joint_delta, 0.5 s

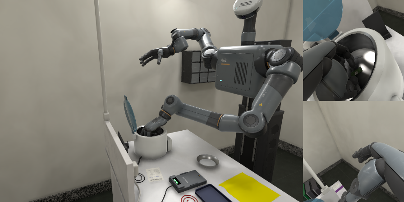R joints 61 138 -40 144 -108 43 -46, 473 -274 439, 71 40 -58, 55 -83 9, 96, tips 17 -13 122, 29 106 124, 6 107 125, -18 107 121. L joints 35 12 -60 89 -2 -80 71, 566 -62 58, 6 0 -100, -100 -3 -6, 9, tips 17 -28 107, 26 -65 108, 6 -44 75, -13 -40 66. Torso joints 691. Camera 879 698 484, -38 -89 -25, -92 39 -2

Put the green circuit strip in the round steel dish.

R497494501497497503500500 L500499499494501504501493t500496501i499506501m500501500r500500500
